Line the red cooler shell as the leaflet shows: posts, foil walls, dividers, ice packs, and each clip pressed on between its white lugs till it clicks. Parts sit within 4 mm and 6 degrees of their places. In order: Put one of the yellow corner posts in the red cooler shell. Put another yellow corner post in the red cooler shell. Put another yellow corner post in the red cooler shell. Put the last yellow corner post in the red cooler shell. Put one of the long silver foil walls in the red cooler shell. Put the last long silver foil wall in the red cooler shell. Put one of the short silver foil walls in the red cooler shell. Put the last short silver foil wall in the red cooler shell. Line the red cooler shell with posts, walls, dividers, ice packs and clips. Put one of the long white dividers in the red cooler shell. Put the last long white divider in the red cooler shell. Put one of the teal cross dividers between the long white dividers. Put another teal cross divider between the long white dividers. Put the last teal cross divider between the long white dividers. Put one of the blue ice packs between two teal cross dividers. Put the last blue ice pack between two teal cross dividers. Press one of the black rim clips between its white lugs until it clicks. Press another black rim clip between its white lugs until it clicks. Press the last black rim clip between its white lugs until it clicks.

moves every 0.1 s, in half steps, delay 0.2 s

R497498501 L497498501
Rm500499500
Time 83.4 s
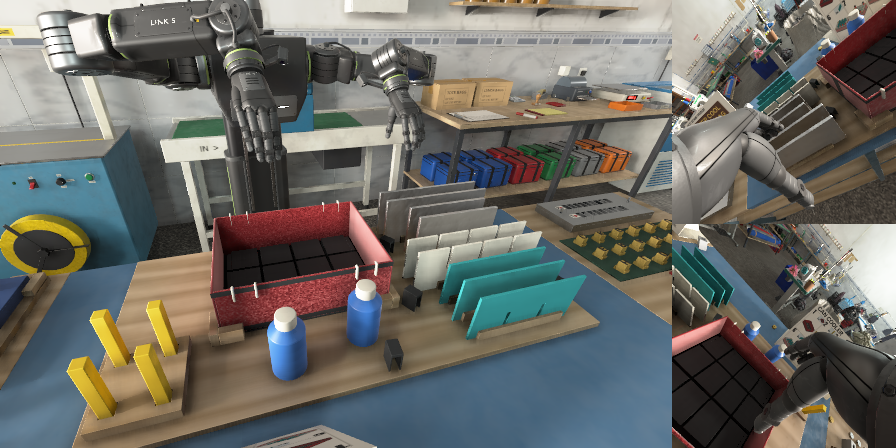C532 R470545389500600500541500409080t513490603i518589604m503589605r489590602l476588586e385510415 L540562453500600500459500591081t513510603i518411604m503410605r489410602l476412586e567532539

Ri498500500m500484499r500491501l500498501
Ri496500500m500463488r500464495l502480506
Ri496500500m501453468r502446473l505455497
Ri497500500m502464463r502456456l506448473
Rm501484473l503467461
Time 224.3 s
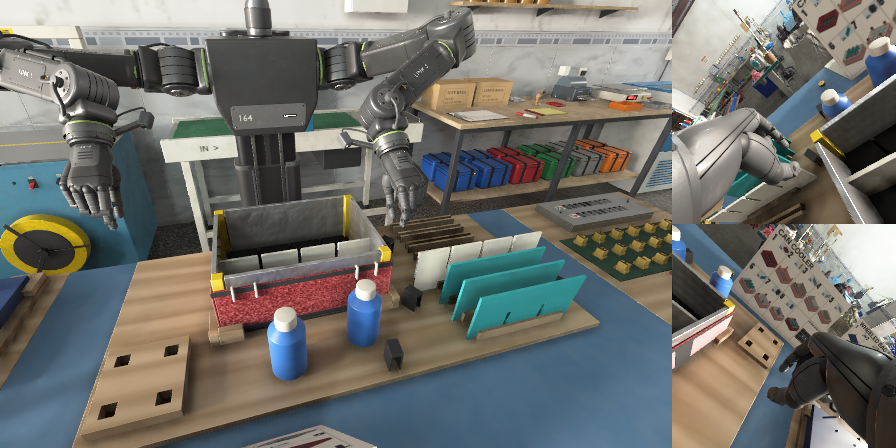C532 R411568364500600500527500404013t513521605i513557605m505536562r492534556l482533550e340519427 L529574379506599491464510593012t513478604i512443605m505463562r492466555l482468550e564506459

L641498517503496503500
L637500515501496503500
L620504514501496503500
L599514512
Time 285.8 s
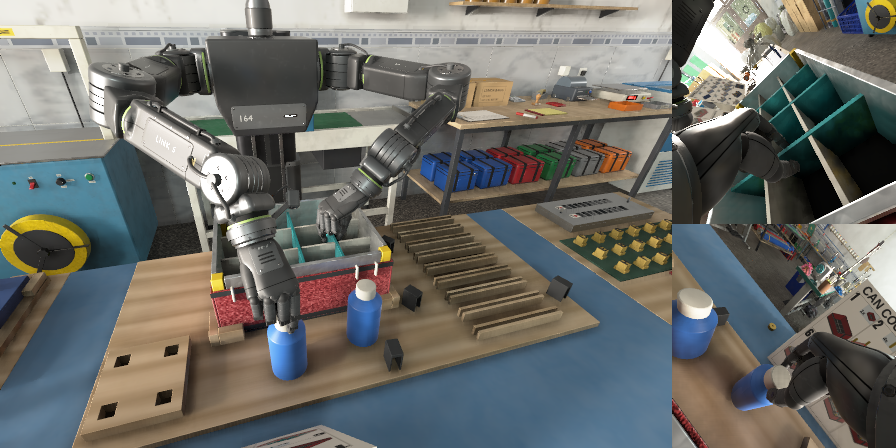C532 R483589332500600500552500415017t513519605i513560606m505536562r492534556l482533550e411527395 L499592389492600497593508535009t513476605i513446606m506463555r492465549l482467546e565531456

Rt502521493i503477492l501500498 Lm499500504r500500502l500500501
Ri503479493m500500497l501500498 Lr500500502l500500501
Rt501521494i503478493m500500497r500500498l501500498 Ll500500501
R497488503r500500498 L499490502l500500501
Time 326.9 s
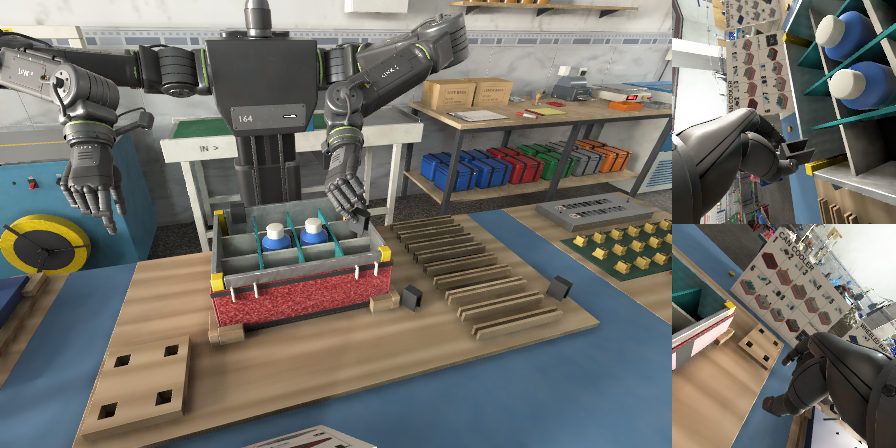C532 R411568364500600500528500404032t513508604i513570605m505537562r492534555l482533550e340518427 L510571378553580473552494585007t512474604i513446605m505463553r491465547l482465543e557507451

L476500586504448506500t503484494r500499499e440436479
L476500586504448506500e431432479
L476498586504448506500e425430483
L476498586504448506500e419432487
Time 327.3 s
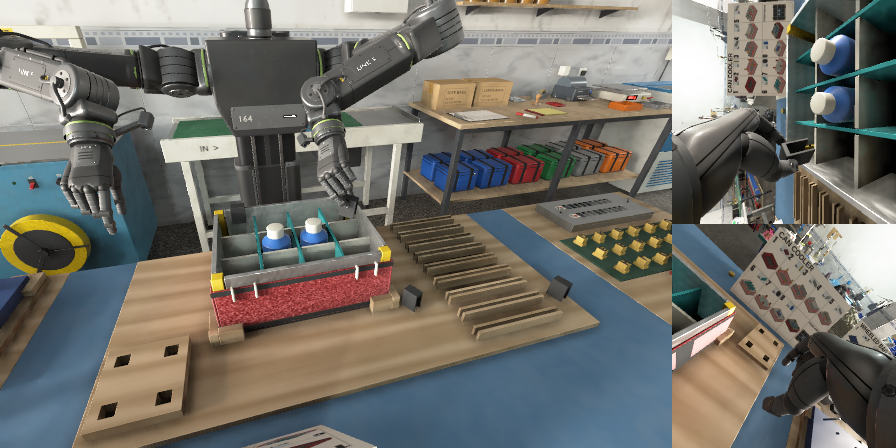C532 R411568364500600500528500404032t513508604i513570605m505537562r492534555l482533550e340518427 L506572392555583489527495596007t512474604i513446605m505463553r491465547l482465543e550500448

L476498586507448505500e415434490
L477500584507450505500e415438496
L480500576505454504500e420446498
L483502565505460504500e430456501
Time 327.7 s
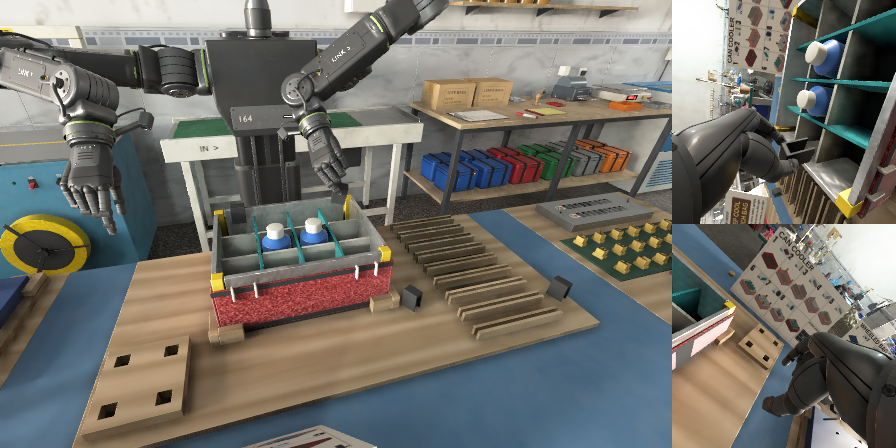C532 R411568364500600500528500404032t513508604i513570605m505537562r492534555l482533550e340518427 L503572404553585503503495600007t513474604i513446605m505463553r492464547l482465543e538488446

L488508547503472503500e444470500
L491516531503482503500e459484495
hold
L499508508
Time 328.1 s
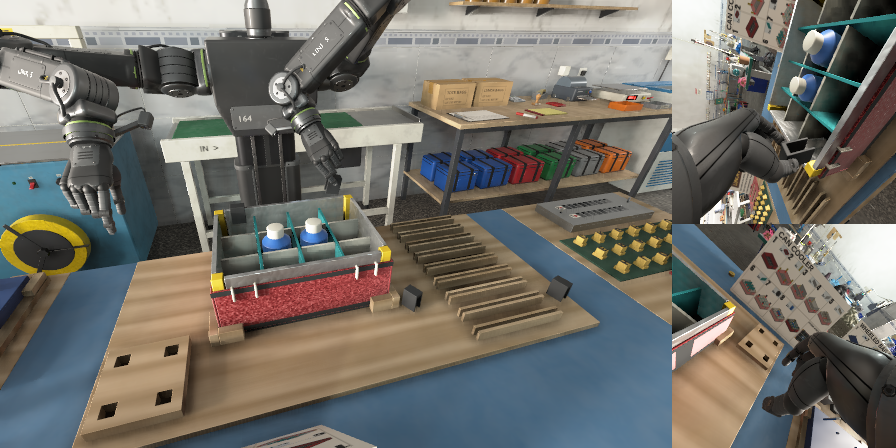C532 R411568364500600500528500404032t513508604i513570605m505537562r492534555l482533550e340518427 L499572417547586518477492597007t513474604i513446605m505463553r492464547l482465543e527480446

L500502504
hold
hold
Ll501501501
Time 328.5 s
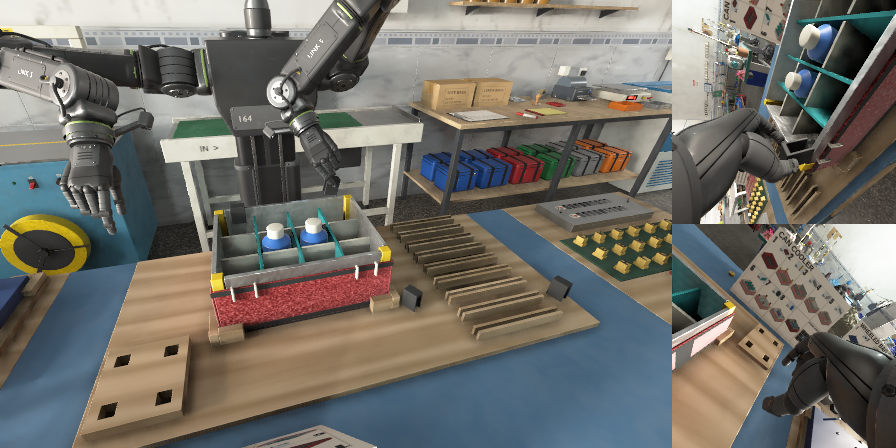C532 R411568364500600500528500404032t513508604i513570605m505537562r492534555l482533550e340518427 L498574419546587520473492596007t513474604i513446605m505463553r492464547l482465543e524480445

hold
hold
Ll501501501
hold
Ll501501501
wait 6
L502500501
hold
hold
L503500503
hold
hold
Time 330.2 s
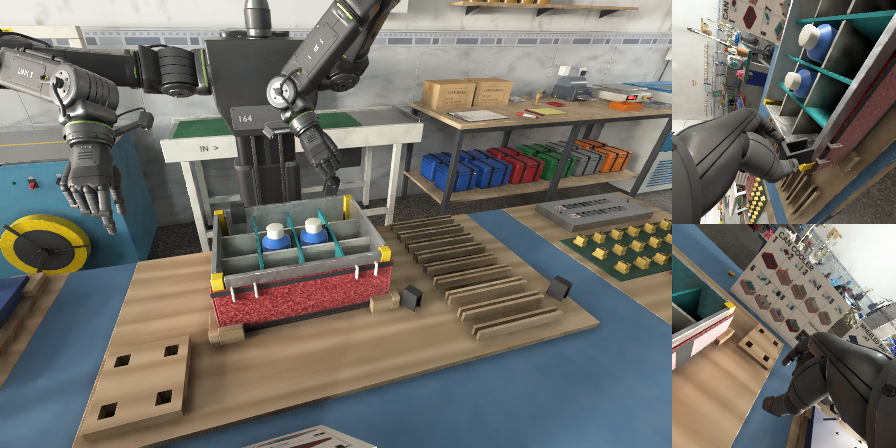C532 R411568364500600500528500404032t513508604i513570605m505537562r492534555l482533550e340518427 L498574419546586520473491596007t513474604i513446605m505463553r492464547l483467544e524480445

L501502503498498499500
L503506503494498498500e482496497
L505510504493498495500e471494496
L505512504e468492497
L502512505e471494496
L503512503e478498495
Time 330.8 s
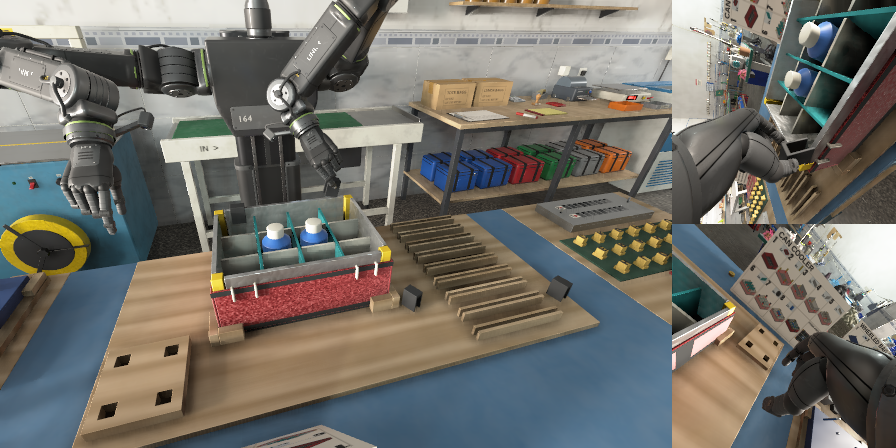C532 R411568364500600500528500404032t513508604i513570605m505537562r492534555l482533550e340518427 L499575419547586519473494596007t513474604i513446605m505463553r492464547l483467544e522479445

L503514503
L500514504
L499512506
L499512506
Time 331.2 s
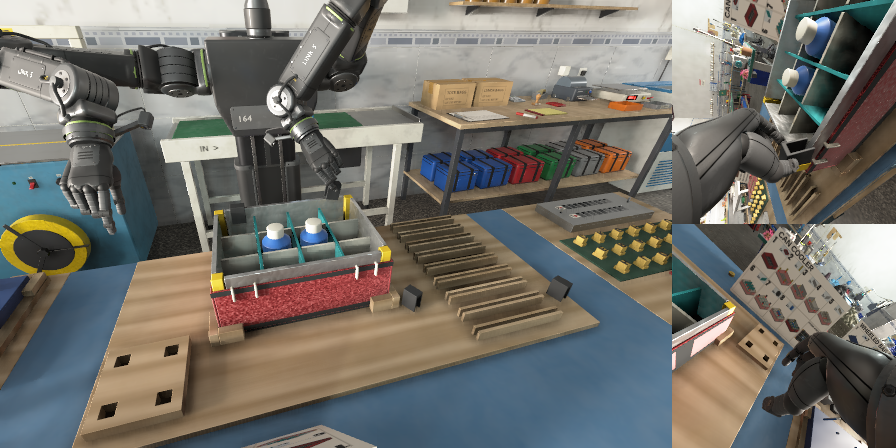C532 R411568364500600500528500404032t513508604i513570605m505537562r492534555l482533550e340518427 L499577419548586518472495596007t513474604i513446605m505463553r492464547l483467544e518479444

L501512507
L502512505
L505510504
L507506505
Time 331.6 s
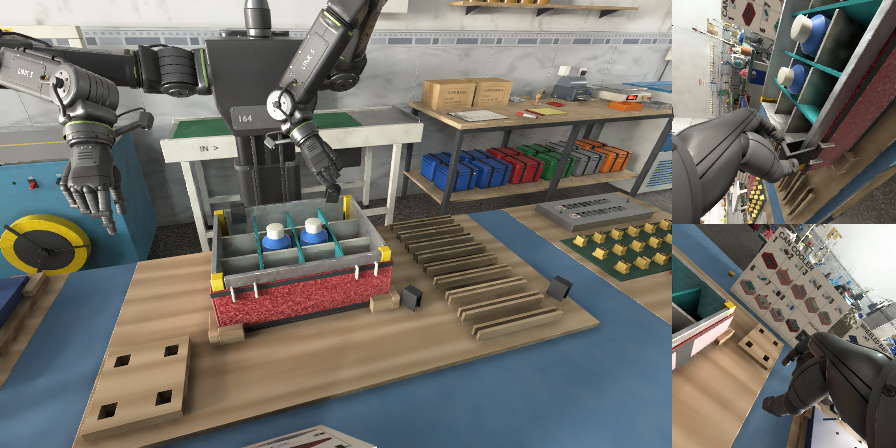C532 R411568364500600500528500404032t513508604i513570605m505537562r492534555l482533550e340518427 L499579419548586518472495596007t513474604i513446605m505463553r492464547l483467544e517480442

L507504505
L503504503502500490500e494516489
L497506501504500480500e480530476
L491510501508500471500
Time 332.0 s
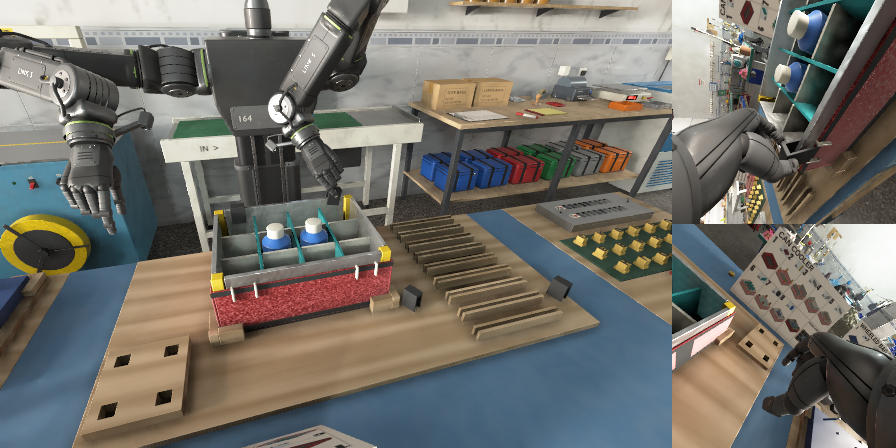C532 R411568364500600500528500404032t513508604i513570605m505537562r492534555l482533550e340518427 L499581420548586518472495596007t513474604i513446605m505463553r492464547l483467544e517481442

L489512500509500469500e428522476
L489512500507500475500e426514484
L494512499e447510491
L497512501
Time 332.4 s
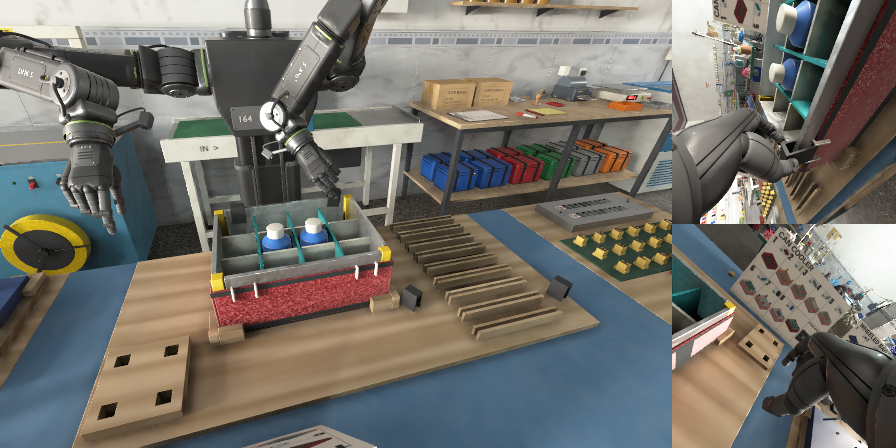C532 R411568364500600500528500404032t513508604i513570605m505537562r492534555l482533550e340518427 L499582420558578522472495596007t514474604i513446605m505463553r492464547l483467544e511485438

L501514503
L501514503
L501514503
L501514503
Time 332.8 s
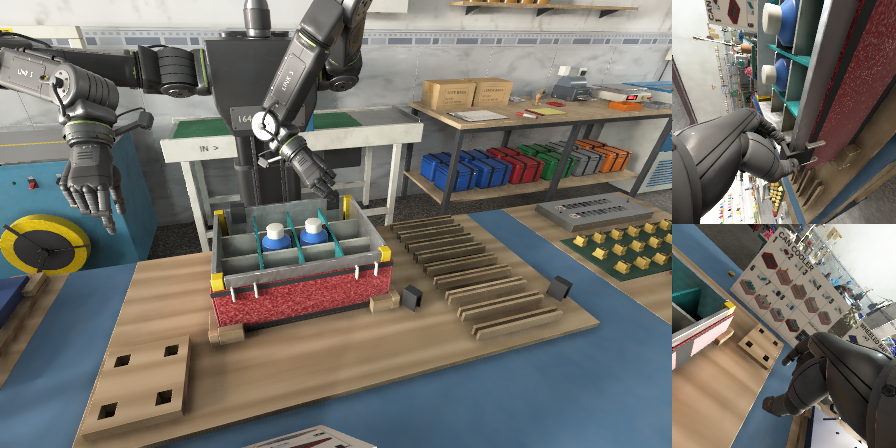C532 R411568364500600500528500404032t513508604i513570605m505537562r492534555l482533550e340518427 L498584419564574523471495596007t514474604i513446605m505463553r492464547l483467544e504487436

L501498503
hold
hold
hold
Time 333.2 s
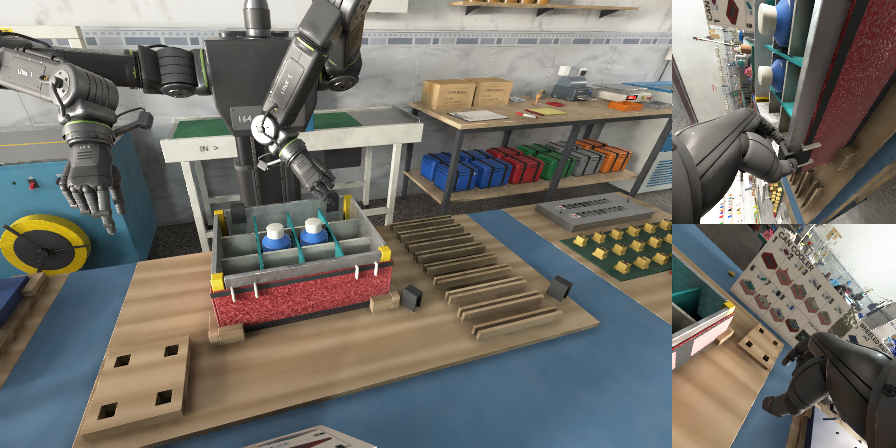C532 R411568364501600500528499404032t513508604i513570605m505537562r492534555l482533550e340518427 L497586419564574523471496596006t512473603i513445605m505463553r492464547l483467544e504488436

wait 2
L503498503
hold
L503496503
hold
L503498503
L503500503
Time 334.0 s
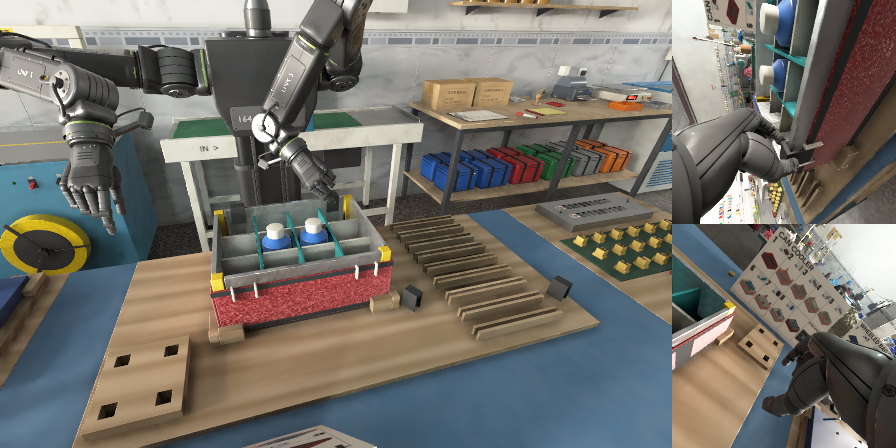C532 R411568364500600500528500404032t513508604i513570605m505537562r492534555l482533550e340518427 L498585419563574523471495596006t514473604i514446605m505463553r492464547l483467544e504487436

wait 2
Lt500492498i501508498l500501501
L503500503t501500500i500501500l500500501
Lt500501500i500499500l500499500
Lt500502500i500499500l500499500
Lt500502500i500498500
L501500503t500503500i500498500
Lt499508500i500493500m500501503r500501503l500500501
Lm500500505l500501503
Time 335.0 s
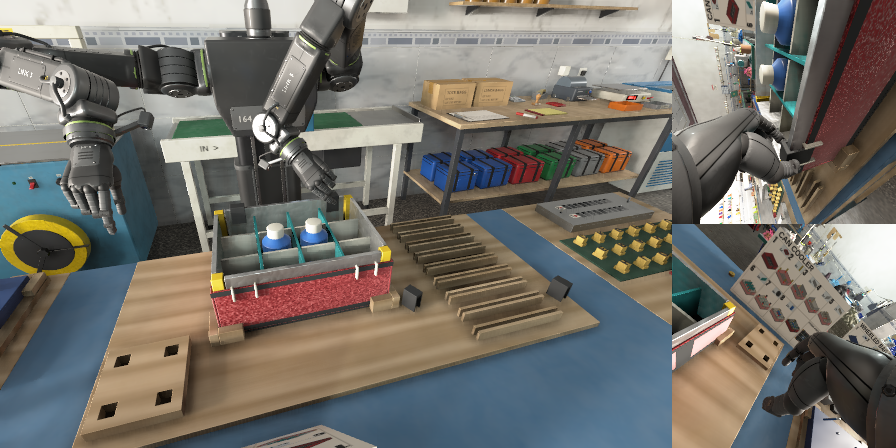C532 R411568364500600500528500404032t513508604i513570605m505537562r492534555l482533550e340518427 L498585419564574523471495596011t514476604i514443605m505463553r492464547l482467545e504487436

Lt499506500i499496500m500500506r500502506
L501500503m500500505r500501503l501500503
Lt499502501m500500504
Lm500500503r500500502
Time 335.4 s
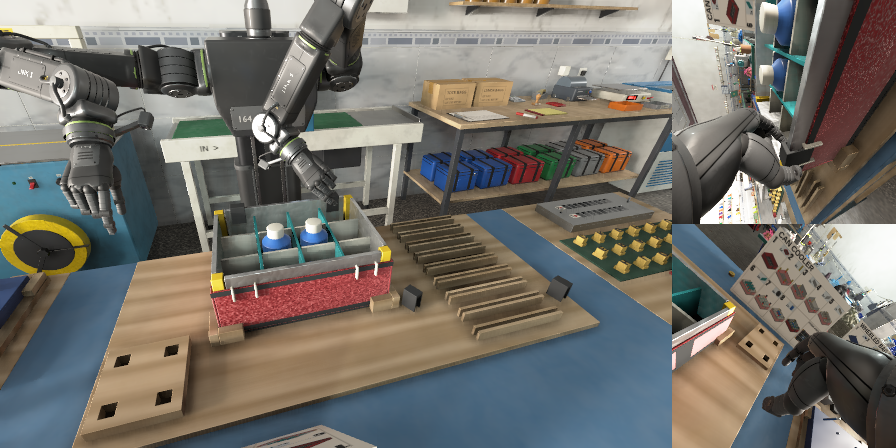C532 R411568364500600500528500404032t513508604i513570605m505537562r492534555l482533550e340518427 L498585419564574523471495596021t513483604i513437605m505463558r492466551l482467547e504488436

Lm500500502l500500502
hold
L502490501r500500502
L503472499
L506454492
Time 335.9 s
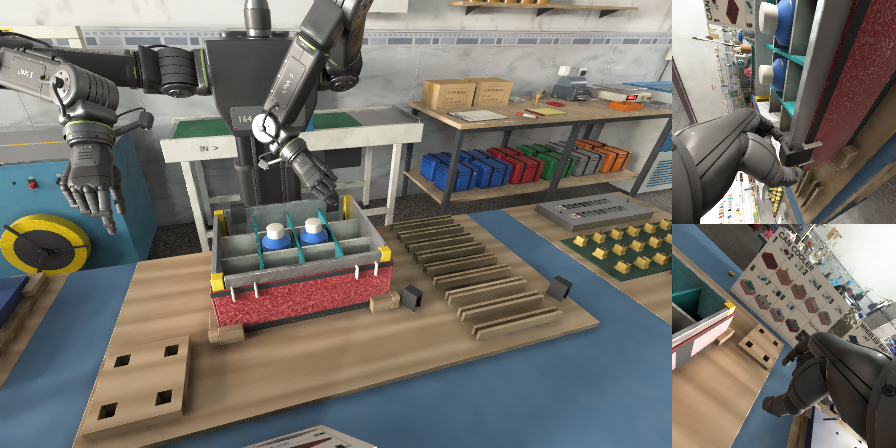C532 R411568364500600500528500404032t513508604i513570605m505537562r492534555l482533550e340518427 L498585419564574523471495596022t513485605i513437605m505463562r492466554l482467550e504488436

L512440481501502503500
L522442470501508507500e545456537
L531454463503520514500e561456541
L539470454504528521500
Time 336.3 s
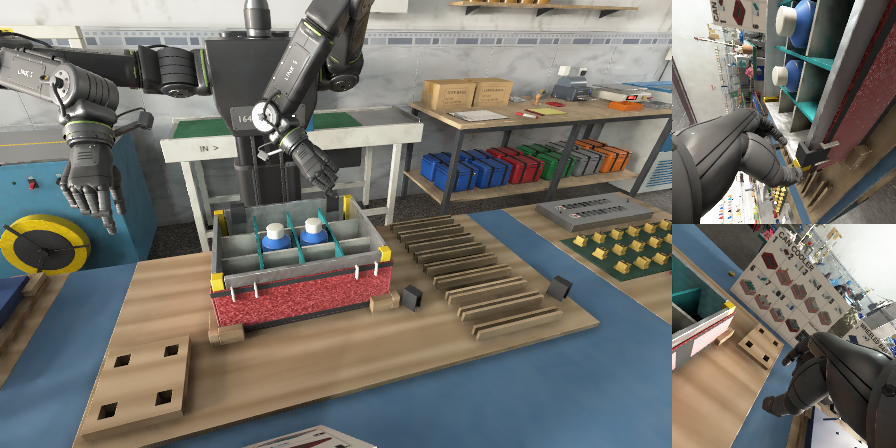C532 R411568364501600500528500404032t513508604i513570605m505537562r492534555l482533550e340518427 L499578417563574523472495596022t513485605i513437605m505463562r492466555l482467550e507483439

L547484446504536526500e618496535
L553492438505538528500e640520534
L558498436504540530500e654542537
L559500434504540530500e656562543
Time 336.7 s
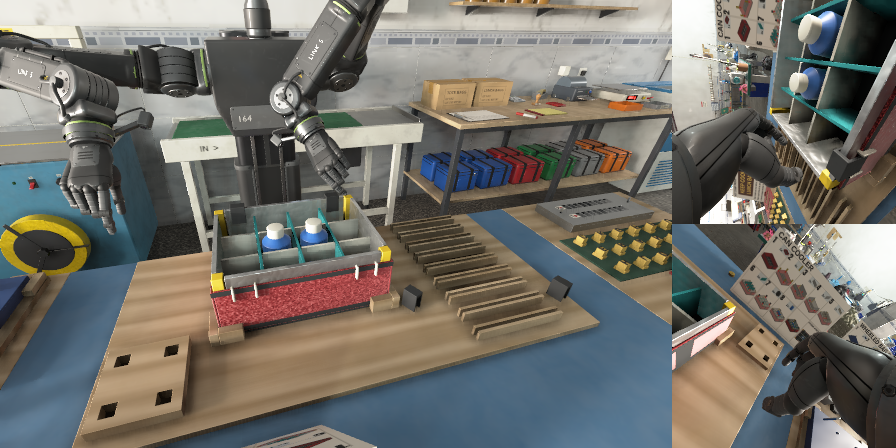C532 R411568364501600500528499404032t513508604i513570605m505537562r492534555l482533550e340518427 L505574409557581515488490599022t513485605i513437605m505463562r492466555l482467550e520478445

L559498434503540529500e651578549
L559500434503540529500e637588552
L560500432504540530500e618592550
L560500432504540530500e598594546
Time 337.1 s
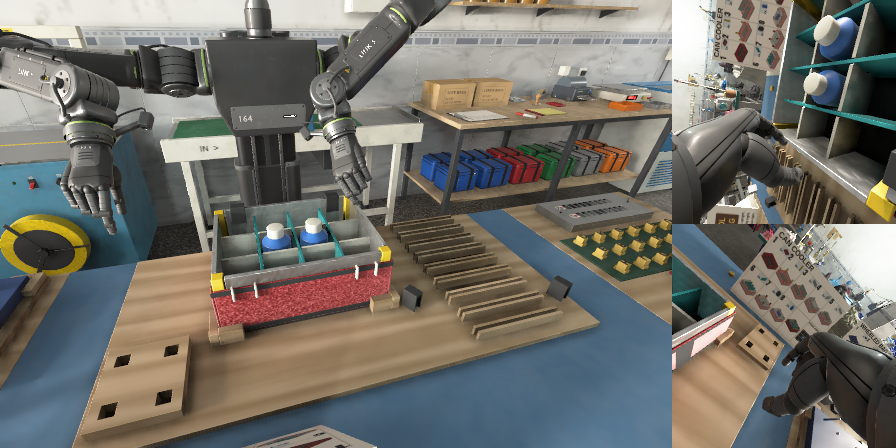C532 R411568364501600500528500404032t513508604i513570605m505537562r492534555l482533550e340518427 L512574399547588508509486599022t513485605i513437605m505463562r492466555l482467550e545486452

L562500431504538530500e576590537
L562500431504538530500
L562500431504538532500
L560500430502540531500
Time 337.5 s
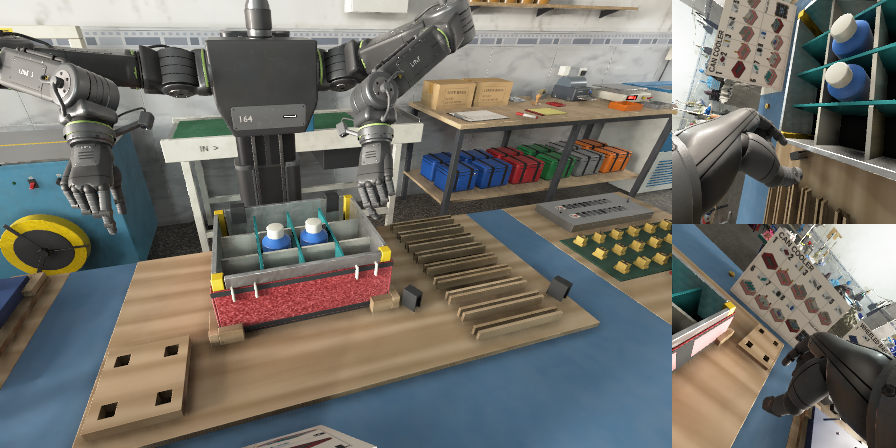C532 R411568364500600500528500404032t513508604i513570605m505537562r492534555l482533550e340518427 L522574386531595502536486592022t513485605i513437605m505463562r492466555l482467550e561500460

L559502429502538531500
L554508436502538531500
L547516446503536529500
L538530457501532524500
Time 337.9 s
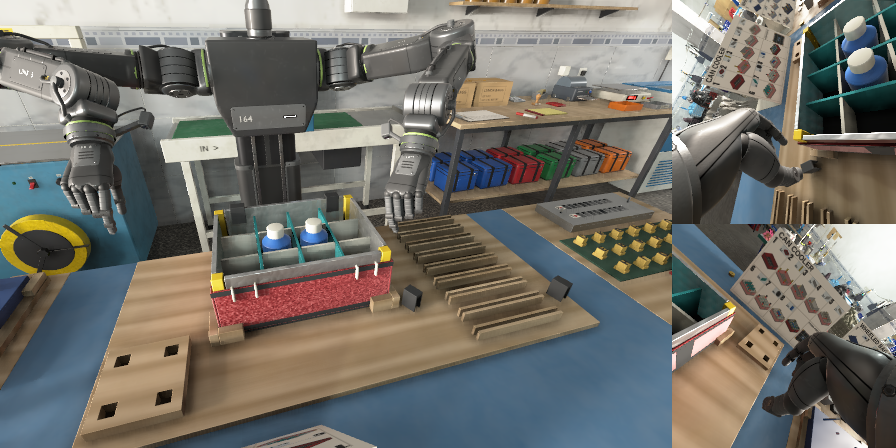C532 R411568364500600500528499404032t513508604i513570605m505537562r492534555l482533550e340518427 L530574376516599500555491583022t513485605i513437605m505463562r492466555l482467550e566511461

L529550467500520515500
L519560476499510508500
L510558487
L504544495
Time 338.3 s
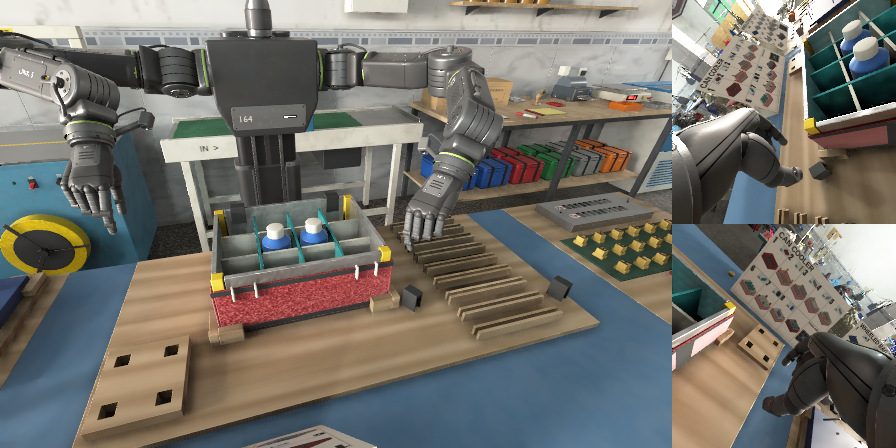C532 R412568364500600500528500404032t513508604i513570605m505537562r492534555l482533550e340518427 L537580367501600501570499572022t513485605i513437605m505463562r492466555l482467550e564523455

hold
L501510503
Le497498497
hold
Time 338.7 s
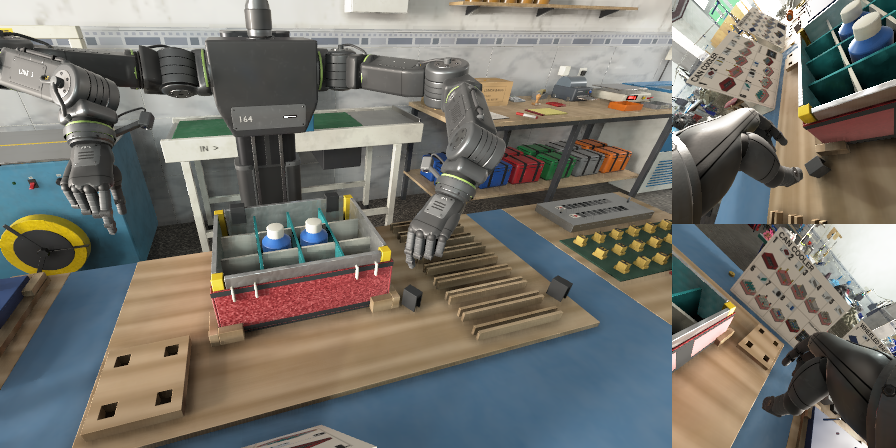C532 R411568364500600500528500404032t513508604i513570605m505537562r492534555l482533550e340518427 L538587366500600500570500571022t513485605i513437605m505463562r492466555l482467550e563528453

L499498502
hold
L499500502
L499514502500502500500
L499530502
